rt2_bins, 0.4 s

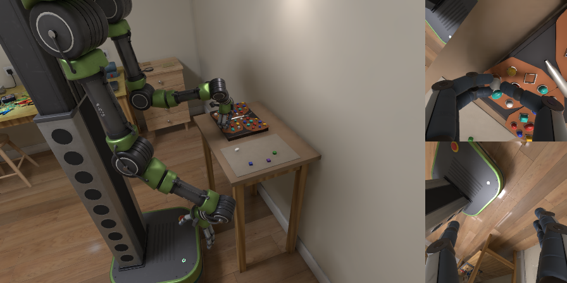R 257 -248 631, -29 8 -95, 73 -63 -28, 126, tips 0 -75 146, 12 74 147, -12 74 147. L 471 200 824, -4 -6 -100, 59 81 -7, 9, tips 0 14 129, 12 -13 130, -12 -12 130. Base. Camera 329 -868 1505, 5 81 -58, 99 -12 -9

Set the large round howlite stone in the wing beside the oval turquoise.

0 128 128 128 128 128 128 0 128 128 128 128 128 128 128 128 128 128 126 124 128 128 128 241 128 128 128 128 128 128 128 128 128 128 128 128
